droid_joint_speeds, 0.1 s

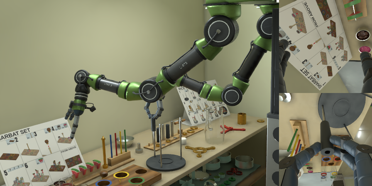R joints -25 21 92 4 -72 -156, 586 77 246, -9 32 -94, -99 -15 4, 14, tips 0 -15 145, 12 16 146, -12 16 146. L joints 20 45 58 -27 -101 -46, 728 506 275, 47 14 -87, -80 49 -35, 126, tips 0 75 145, 12 -74 147, -12 -74 147. Torso joints 752. Base. Camera -623 1448 744, 67 -71 -20, -73 -68 -5

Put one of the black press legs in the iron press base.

[0.09, -0.09, -0.29, 0.24, 0.39, -0.07, 1.00, 0.000, 0.000, 0.000, 0.000, 0.000, 0.000, 0.000, 0.000, 0.000, 0.00, 0.00, -0.01, 0.00, 0.00, 0.00, 0.00, 0.000, 0.000, 0.000, 0.000, 0.000, 0.000, 0.000, 0.000, 0.000, 0.000, 0.000, 0.000, 0.00]
